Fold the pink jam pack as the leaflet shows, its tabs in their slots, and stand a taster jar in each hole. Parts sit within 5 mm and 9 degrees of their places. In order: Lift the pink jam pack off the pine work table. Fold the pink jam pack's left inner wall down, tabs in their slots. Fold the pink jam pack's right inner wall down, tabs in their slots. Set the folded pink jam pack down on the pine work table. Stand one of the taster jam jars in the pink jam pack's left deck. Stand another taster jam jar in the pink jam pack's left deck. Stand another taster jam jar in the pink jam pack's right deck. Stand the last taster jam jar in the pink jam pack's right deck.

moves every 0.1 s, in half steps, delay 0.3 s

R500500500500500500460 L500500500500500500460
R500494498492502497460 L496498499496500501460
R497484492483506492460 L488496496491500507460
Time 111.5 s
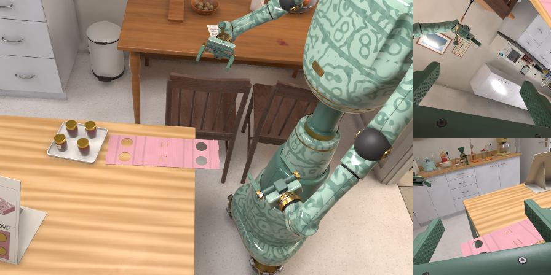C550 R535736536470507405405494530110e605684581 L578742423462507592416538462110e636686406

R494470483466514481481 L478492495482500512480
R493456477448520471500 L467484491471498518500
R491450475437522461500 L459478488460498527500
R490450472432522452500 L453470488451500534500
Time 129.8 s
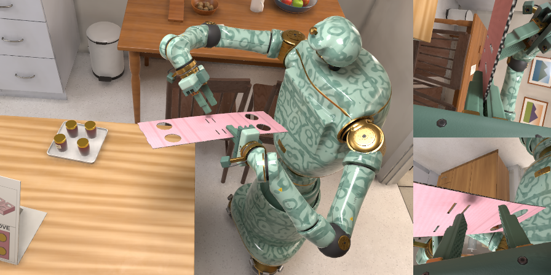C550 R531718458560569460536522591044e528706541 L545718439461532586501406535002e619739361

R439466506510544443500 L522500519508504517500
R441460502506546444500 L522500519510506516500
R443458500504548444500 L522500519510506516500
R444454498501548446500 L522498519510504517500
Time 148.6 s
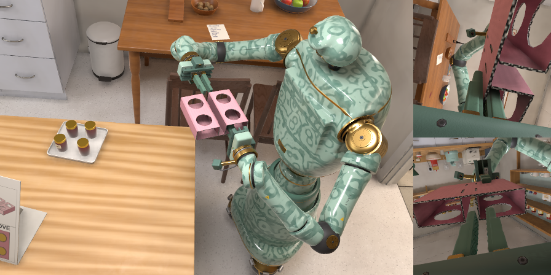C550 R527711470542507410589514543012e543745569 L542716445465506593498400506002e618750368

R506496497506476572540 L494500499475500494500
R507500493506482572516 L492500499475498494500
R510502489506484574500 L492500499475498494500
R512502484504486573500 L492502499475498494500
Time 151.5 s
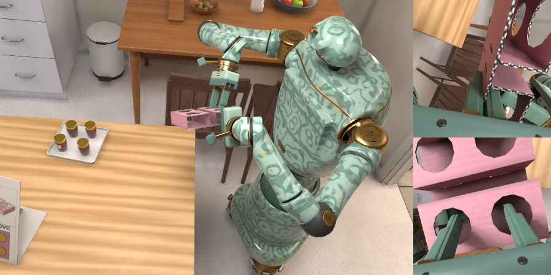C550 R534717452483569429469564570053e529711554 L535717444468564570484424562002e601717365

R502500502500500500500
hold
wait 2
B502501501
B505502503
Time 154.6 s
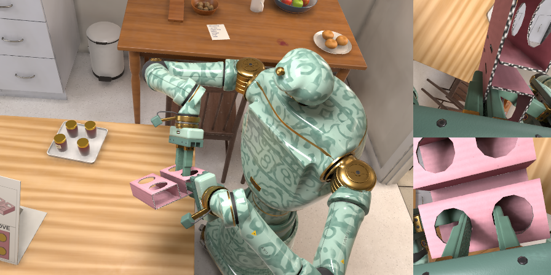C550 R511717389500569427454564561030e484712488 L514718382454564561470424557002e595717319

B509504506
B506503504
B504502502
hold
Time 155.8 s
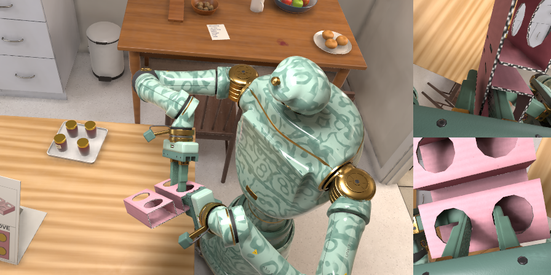C550 R508717379502569428452564560030e478712476 L512718371451564559468424556014e595717311

L516480483
R502504501 L531464467
R499512502 L547452455
R489536511504500502500 L562454454
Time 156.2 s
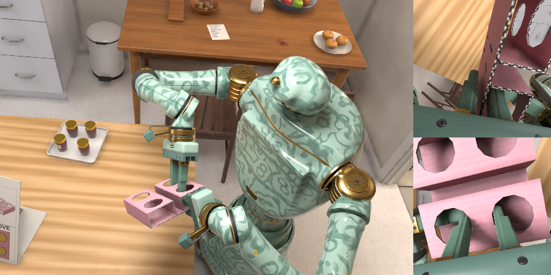C550 R508717379502569428452564560030e478712476 L512717371451564559468424556013e596717311

R477562523507502503500 L576466463500500500540
R460580540510504506500 L583482472500500500540
R445590555516504509500 L584492481500502500540
R434590566521504511500 L570498488501502498517
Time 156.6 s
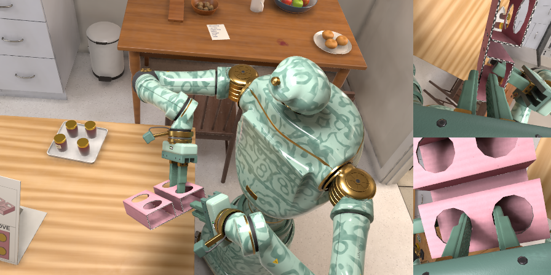C550 R507720379502570428452563560030e478714477 L521709362451564559468424556013e605712308

R427584571524506510500 L551500493
R421578575524506510500 L528502496
R420572577526506511500
R420572577525506513500 L502500501
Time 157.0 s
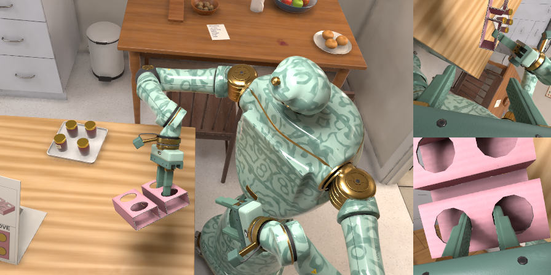C550 R496739390496577436450554568030e478720491 L538706358451564559468423556070e621711305

R418570576525506513500
R418570576525506513500
R419572575525506513500
R422574573523506512500
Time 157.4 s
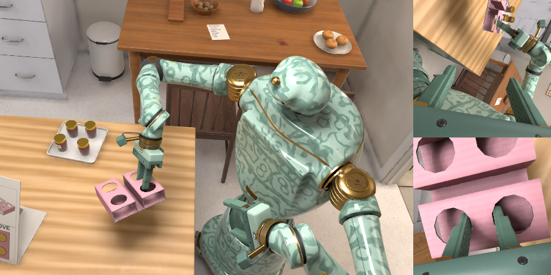C550 R479755406487586451449537578030e481720504 L541706357451564559468424556070e625711305

R424578572523506512500
R429586566521506511500
R435594557520506510500
R451596545514504508500
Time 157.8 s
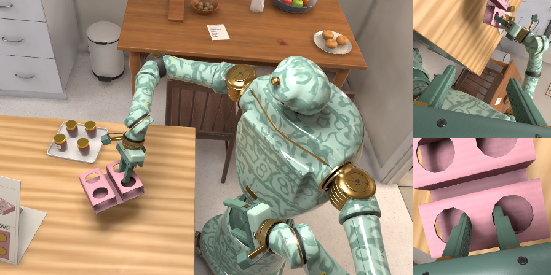C550 R462771422478592467450518585030e484721512 L541706357451564559468424556070e625711305

R468592530508504506500e502526490
R482572516505502504500
R493546506
R500522500
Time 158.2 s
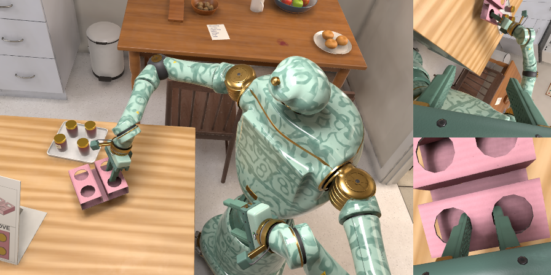C550 R449790434472594481452503588030e486726513 L541706357451564559468424556070e625711305

hold
hold
R501498498
hold
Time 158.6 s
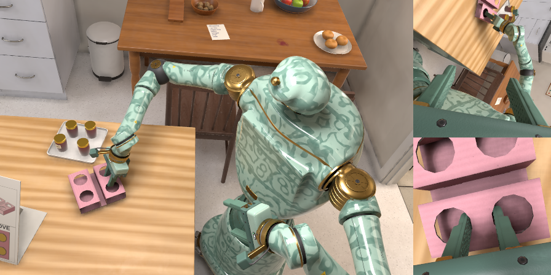C550 R446802437470594484453500588030e486730511 L541706357451564559468424556070e625711305

hold
R501498498
hold
hold
R500498500
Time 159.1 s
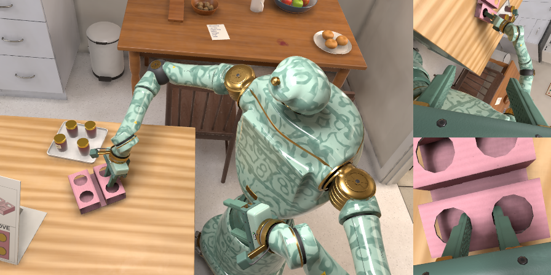C550 R446802437470594484453500588030e486730511 L541706357451564559468424556070e625711305

R500502500
R500506500
R502510501
R502510501
R500510500
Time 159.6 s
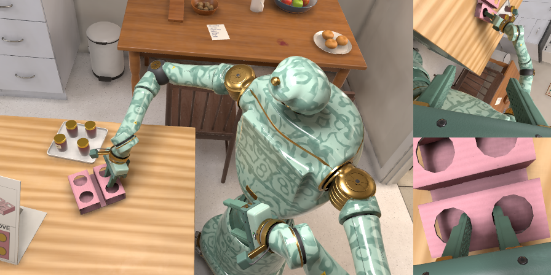C550 R446802436470594484453500588030e486730511 L541706357451564559468424556070e625711305

R500512500
R500500500
hold
R500498500
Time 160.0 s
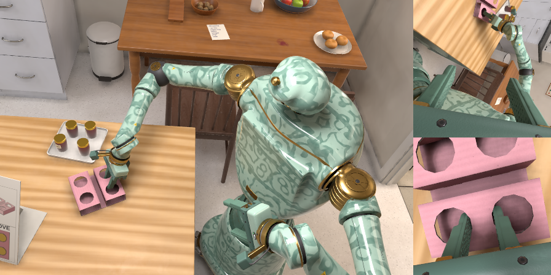C550 R446804436470594484453500588030e486731510 L541706357451564559468424556070e625711305

hold
hold
hold
R500500500500500500530
hold
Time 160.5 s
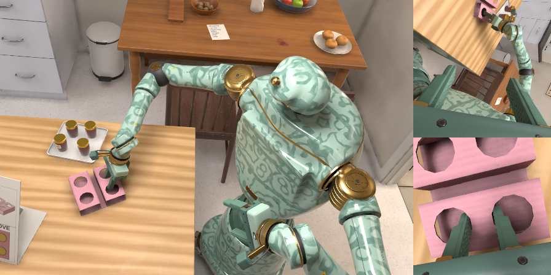C550 R446804436470594484453500588030e486731510 L541706357451564559468424556070e625711305

hold
hold
R502498501
R502488501
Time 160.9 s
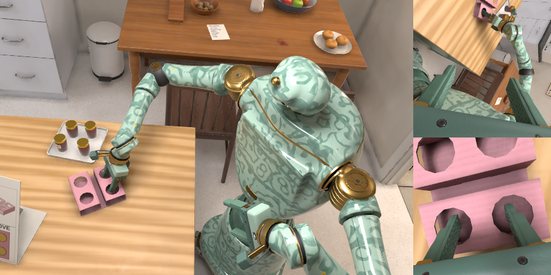C550 R446804436470594484453500588060e486731510 L541706357451564559468424556070e625711305

R501472503
R494456515500504500500
R485444535500510500500
R474450567500520500500
R464466598500528500500
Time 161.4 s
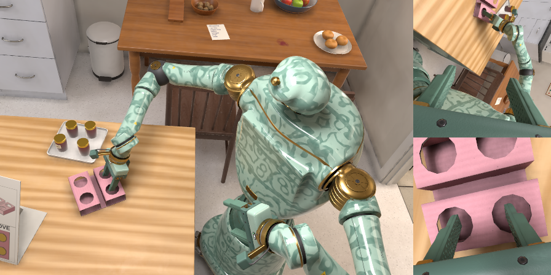C550 R446802436470594483453500588060e486730511 L541706357451564559468424556070e625711305

R455480618500532500500
R451486627501536503500
R449488628501536503500
R451488629499536502500
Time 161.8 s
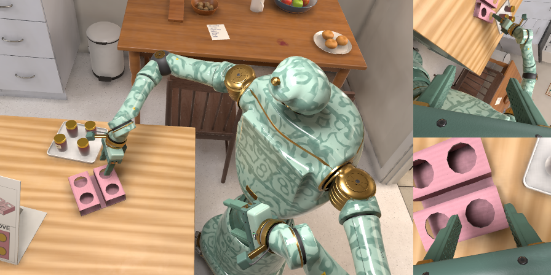C550 R441792449468594488465500594060e489724520 L541706357451564559468424556070e625711305

R452486625499536502500
R454488620502534501500
R461490599502528501500
R475492570499520502500
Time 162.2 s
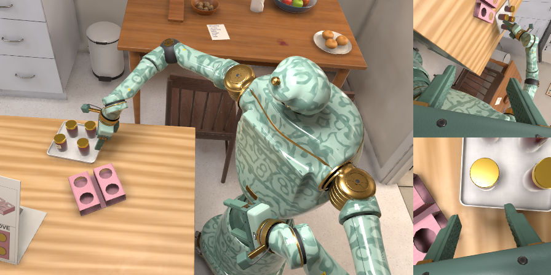C550 R430789476464593496490500600060e495719531 L541706357451564559468424556070e625711305

R488496538499512502500
R496498516
R499498502502500501500
hold
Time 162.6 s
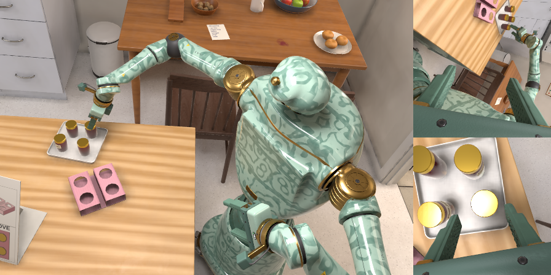C550 R422787497464593504511500599060e499716535 L541706357451564559468424556070e625711305

hold
R499508497
R495518491
R491532490
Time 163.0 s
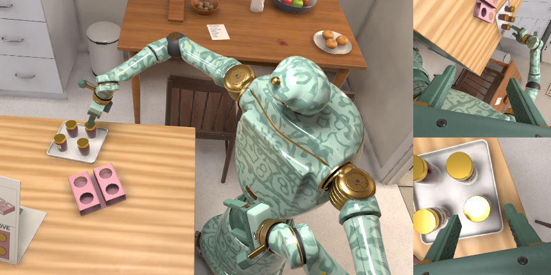C550 R421787499463593505513500599060e499716536 L541706357451564559468424556070e625711305

R486544492
R487544495
R489534500
R493518501
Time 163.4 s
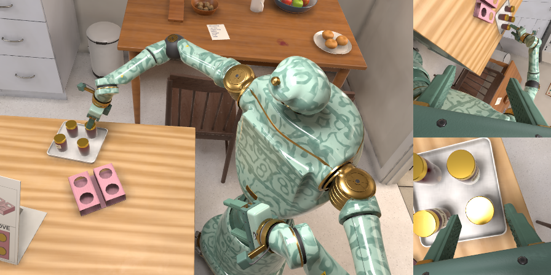C550 R420791498463593505513500599060e498718534 L541706357451564559468424556070e625711305

hold
hold
hold
hold
